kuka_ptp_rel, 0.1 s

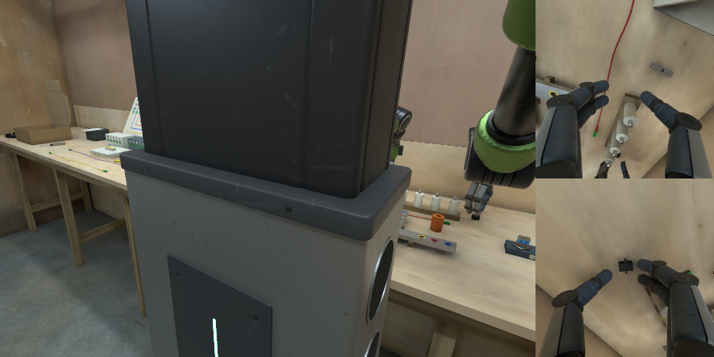R joints -2 37 57 -17 -59 -152, 739 -220 36, -4 1 -100, -93 37 4, 34, tips 0 -26 146, 12 25 147, -12 25 146. L joints -19 30 75 -20 -73 -147, 674 50 82, -4 -1 -100, 97 24 -4, 43, tips 0 30 146, 12 -30 147, -12 -30 147. Torso joints 637. Base. Camera -323 -160 412, 78 54 -32, 57 -82 0

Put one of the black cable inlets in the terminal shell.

R: PTP_REL {A1 -0.04, A2 0.06, A3 -0.69, A4 -0.16, A5 0.58, A6 0.28}
R: GRIP(34.1)
